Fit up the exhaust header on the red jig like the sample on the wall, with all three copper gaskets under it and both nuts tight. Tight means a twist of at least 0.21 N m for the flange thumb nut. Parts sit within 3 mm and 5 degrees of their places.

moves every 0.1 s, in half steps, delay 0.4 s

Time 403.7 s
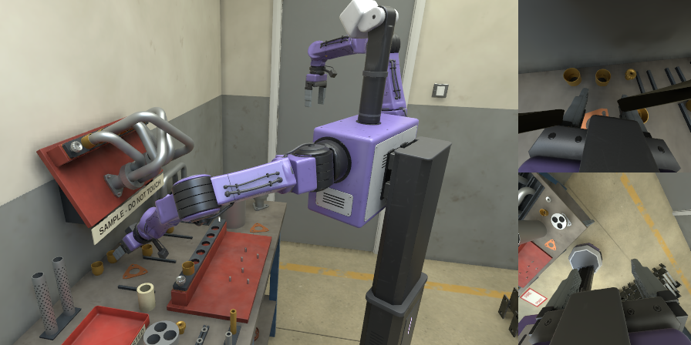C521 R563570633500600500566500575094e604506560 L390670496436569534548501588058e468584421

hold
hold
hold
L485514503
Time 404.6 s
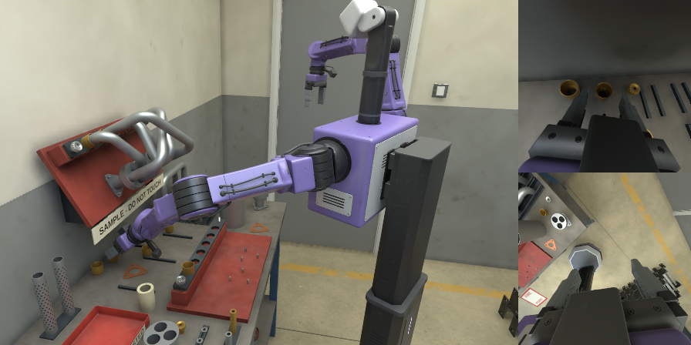C521 R563570633500600500566500575094e604506560 L383672499433567533544500590058e466587429

hold
hold
hold
L500500500500500500460
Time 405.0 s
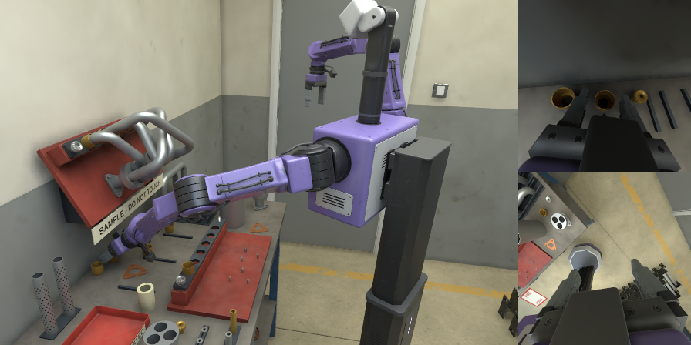C521 R563570633500600500566500575094e604506560 L377677501433567532544500590058e464590439

L500500500500500500460
L500500500500500500460
L500500500500500500490
L500500500500500500490
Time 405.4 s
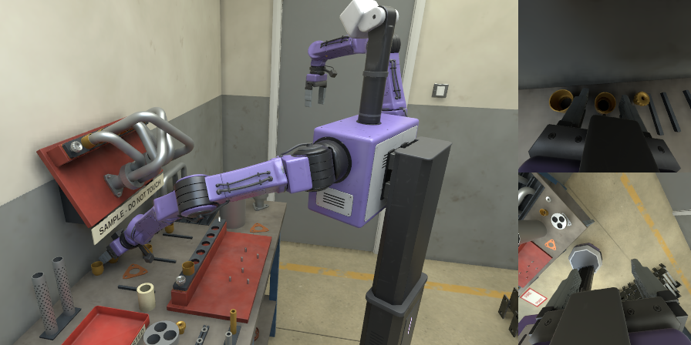C521 R563570633500600500566500575094e604506560 L376678502433567532544500590058e464591440

L500500500500500500490
hold
hold
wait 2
L500488500
